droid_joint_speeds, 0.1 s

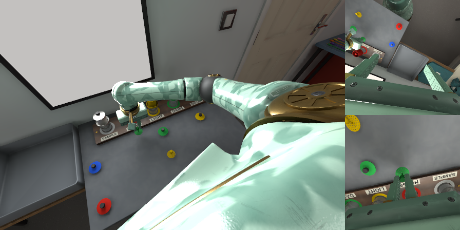R joints 55 31 -69 91 92 -108 103, 460 -162 90, 1 1 -100, 26 97 1, 12. L joints 139 35 -111 106 162 -107 98, 385 148 470, 0 0 -100, 0 100 0, 110. Torso joints 441. Base. Head -41 52. Camera 92 -50 631, 46 -41 -79, -66 -75 0

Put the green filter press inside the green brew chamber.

[0.02, 0.43, 0.41, 0.15, 0.38, -0.35, -0.24, 0.93, -0.01, 0.00, 0.00, 0.00, -0.01, 0.01, 0.00, 0.00, 0.003, 0.000, 0.000, 0.00, 0.00, 0.00]
